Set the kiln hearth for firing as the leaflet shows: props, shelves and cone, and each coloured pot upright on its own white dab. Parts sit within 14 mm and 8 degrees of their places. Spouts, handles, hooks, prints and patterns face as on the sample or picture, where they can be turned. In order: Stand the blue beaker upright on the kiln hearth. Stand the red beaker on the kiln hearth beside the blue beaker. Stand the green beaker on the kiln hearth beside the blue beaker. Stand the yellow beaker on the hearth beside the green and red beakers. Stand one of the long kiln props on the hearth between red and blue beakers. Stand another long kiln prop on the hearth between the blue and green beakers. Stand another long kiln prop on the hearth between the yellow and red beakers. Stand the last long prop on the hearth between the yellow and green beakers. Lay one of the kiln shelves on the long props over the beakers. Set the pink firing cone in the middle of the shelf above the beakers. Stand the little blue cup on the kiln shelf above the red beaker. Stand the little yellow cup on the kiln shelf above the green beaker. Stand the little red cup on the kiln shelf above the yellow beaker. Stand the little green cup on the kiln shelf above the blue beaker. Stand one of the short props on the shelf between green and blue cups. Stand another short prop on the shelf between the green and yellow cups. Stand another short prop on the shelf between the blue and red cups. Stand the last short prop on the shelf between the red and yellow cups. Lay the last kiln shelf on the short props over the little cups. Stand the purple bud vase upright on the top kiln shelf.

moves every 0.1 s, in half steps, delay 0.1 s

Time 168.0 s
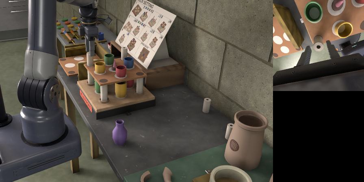C529 R453633580500600500542500409046e432541507

R551460487500500500509
R576484479502500499500
R593498475
R601508474502500496500
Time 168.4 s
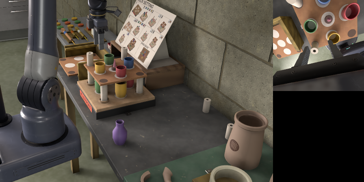C529 R466626577500600501542501409055e433540504

R603512475501500494500
R601514474502500493500
R601518474
R601520474503500495500
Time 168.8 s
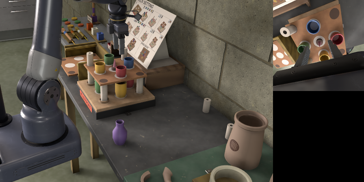C529 R488629572503600502542500409055e440541506

R601522474502500493500
R599522473502500493500
R599522476
R599522476502500496500
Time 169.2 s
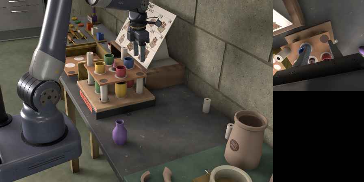C529 R510634567507600504542501409055e449544509

R601524474502500493500
R598526474502500493500
R598528474502500493500
R596528475
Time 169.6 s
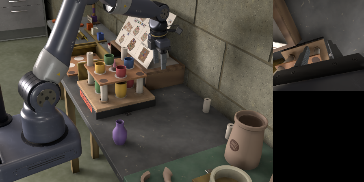C529 R535640561511599505542500409055e465551512

R596528475503500495500
R596530475503500495500
R596530475502500493500
R593532478502500493500
